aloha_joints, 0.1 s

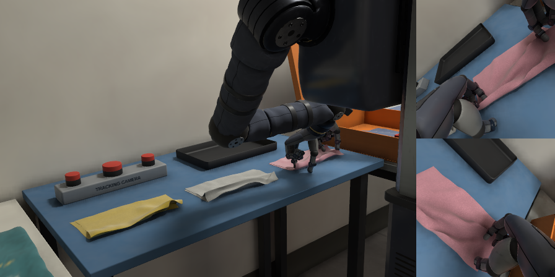R joints 10 60 -33 111 50 -63 24, 412 -310 22, -30 -1 -95, 93 22 -30, 22, tips 15 21 125, 15 71 125, 6 43 74, -10 40 66, -22 39 60. L joints 40 -3 -94 96 4 -103 100, 350 -124 16, 1 0 -100, -99 -11 -1, 23, tips 15 -21 124, 15 -73 125, 6 -43 74, -10 -41 66, -21 -39 60. Torso joints 753. Base. Camera -507 734 441, 82 -51 -26, -54 -84 -6
[0.704, -0.054, -1.647, 1.680, 0.066, -1.797, 1.744, 0.24, 0.015, -0.021, 0.124, 0.015, -0.073, 0.125, 0.006, -0.043, 0.074, -0.010, -0.041, 0.066, -0.021, -0.039, 0.060, 0.173, 1.056, -0.571, 1.941, 0.881, -1.108, 0.420, 0.23, 0.015, 0.021, 0.125, 0.015, 0.071, 0.125, 0.006, 0.043, 0.074, -0.010, 0.040, 0.066, -0.022, 0.039, 0.060, 0.753, 0.000, 0.000, 0.000]

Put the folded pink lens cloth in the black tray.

[0.703, -0.054, -1.646, 1.676, 0.072, -1.793, 1.741, 0.22, 0.015, -0.021, 0.124, 0.015, -0.071, 0.125, 0.006, -0.044, 0.074, -0.010, -0.041, 0.066, -0.021, -0.039, 0.060, 0.172, 1.057, -0.571, 1.937, 0.883, -1.104, 0.417, 0.27, 0.015, 0.021, 0.125, 0.014, 0.079, 0.126, 0.006, 0.043, 0.074, -0.010, 0.040, 0.066, -0.021, 0.039, 0.059, 0.753, 0.000, 0.000, 0.000]
